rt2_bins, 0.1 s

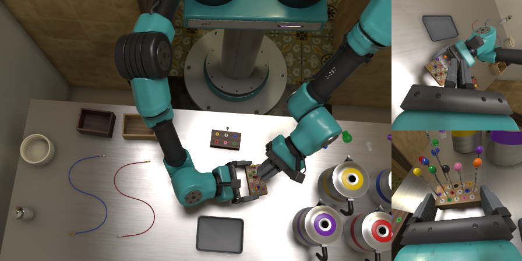R 691 -21 33, -18 92 -34, 98 19 0, 90. L 686 2 149, 50 -66 -56, -56 -74 37, 6. Camera 877 -163 1230, -27 -2 -96, -4 100 -1

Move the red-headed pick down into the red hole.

0 128 128 128 128 128 128 33 128 128 127 128 128 128 243
